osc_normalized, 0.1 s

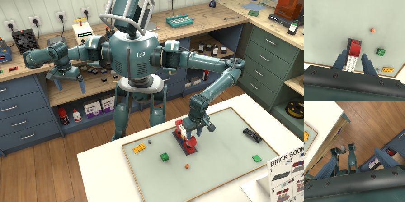R 345 -234 286, 0 0 -100, 0 -100 0, 110. L 405 365 137, 0 0 -100, 55 -83 0, 43. Base. Camera 1065 306 958, -71 -15 -68, -18 98 -2

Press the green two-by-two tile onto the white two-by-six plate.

[0.000, 0.000, 0.000, 0.000, 0.000, 0.000, -1.00, -0.003, 0.115, 0.052, 0.000, 0.000, 0.000, 0.22, 0.000, 0.000, 0.000]
